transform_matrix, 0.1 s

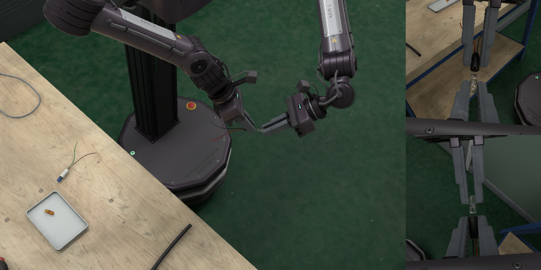R 482 -170 158, 53 28 -80, 68 -70 21, 12. L 519 -139 147, -50 -65 -56, -68 70 -21, 9. Camera 854 -784 1142, -37 42 -83, 72 69 3
right matrix: 0.500 0.683 0.532 0.482 0.659 -0.699 0.278 -0.170 0.562 0.211 -0.800 0.158; gripper: 0.012
left matrix: -0.531 -0.681 -0.504 0.519 -0.281 0.703 -0.654 -0.139 0.799 -0.206 -0.565 0.147; gripper: 0.009

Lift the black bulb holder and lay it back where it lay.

right matrix: 0.501 0.682 0.532 0.482 0.658 -0.700 0.277 -0.171 0.562 0.211 -0.800 0.159; gripper: 0.000
left matrix: -0.532 -0.678 -0.508 0.516 -0.278 0.706 -0.651 -0.141 0.800 -0.205 -0.564 0.148; gripper: 0.006
